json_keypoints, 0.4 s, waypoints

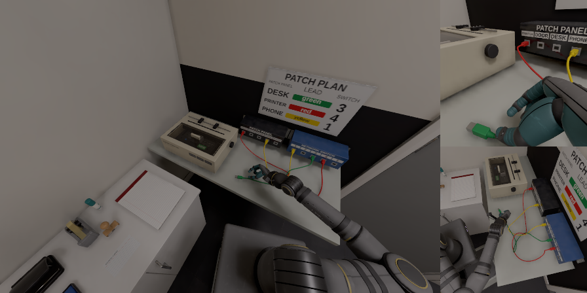R 432 110 47, -4 72 -70, 100 6 0, 10, tips 13 23 104, 13 55 105, 5 36 63. Base. Camera 16 175 694, 65 14 -74, 21 -98 0
{"arm": {"points": [437.3, 23.9, 130.8, 417.1, 109.0, 47.3, 447.1, 110.8, 47.2], "thumb": [12.8, 23.2, 104.3], "index": [12.7, 55.4, 105.2], "middle": [5.1, 36.4, 62.6]}, "base": [0.0, 0.0, 0.000]}

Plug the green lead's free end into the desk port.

{"arm": {"points": [430.2, 57.8, 101.3, 412.1, 143.4, 17.8, 442.4, 144.4, 17.7], "thumb": [12.8, 24.3, 104.3], "index": [12.6, 55.0, 105.2], "middle": [4.7, 36.4, 62.2]}, "base": [0.2, 0.1, 0.000]}
